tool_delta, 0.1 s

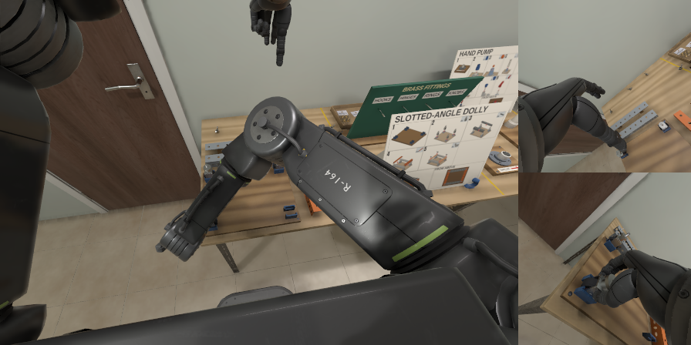R -157 583 233, 16 98 9, -16 -6 99, 23, tips 12 21 104, 20 56 105, 6 57 105, -8 36 47, -18 35 43. L 32 181 442, 0 100 0, 15 0 -99, 81, tips 13 11 103, 20 -89 104, 5 -90 105, -9 -33 55, -18 -33 50. Base. Head -9 54. Camera 643, 0 81 58, 100 0 0

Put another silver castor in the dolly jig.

R500500500500500500504t500498500i500502500m500503500r500499500l500500500 L500500500500500500500t500500500i500500500m500500500l501500500 B500500500
